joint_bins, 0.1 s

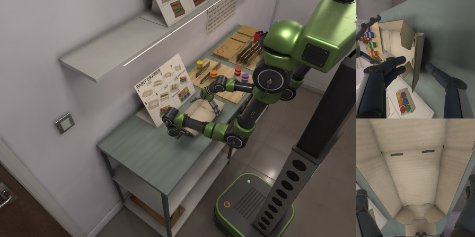R joints -28 7 81 -6 -47 -155, 521 30 911, -3 17 -98, -99 -16 0, 126, tips 0 -102 127, 12 101 129, -12 101 129. L joints 19 5 85 6 -90 -100, 486 245 927, 11 -71 -69, -11 68 -72, 40, tips 0 29 145, 12 -28 146, -12 -28 147. Torso joints 806. Base. Camera -199 918 2062, 50 -46 -74, -69 -72 -2

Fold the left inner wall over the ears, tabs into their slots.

128 128 127 128 129 128 255 128 128 128 128 128 128 128 128 128 128 128 128 128 128 128 82 128 128 128 128 128 128 128 128 128 128 128 128 128
